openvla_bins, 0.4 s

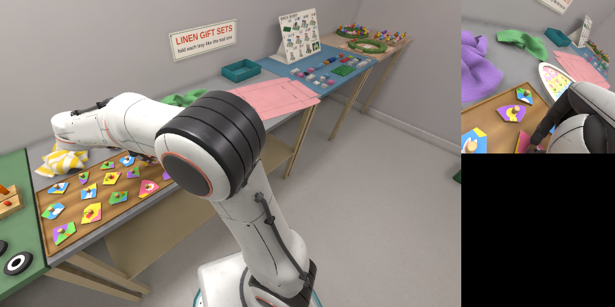R -304 10 731, 3 63 77, 50 -68 54, 0, tips 22 52 176, 23 80 178, 9 61 101, -14 57 90, -30 56 81. Base. Camera 583, 0 -68 -74

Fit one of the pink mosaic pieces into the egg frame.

131 108 111 128 123 123 0 128 128 128 128 128 128 128 128 124 128 129 124 128 129 125 128 128 128
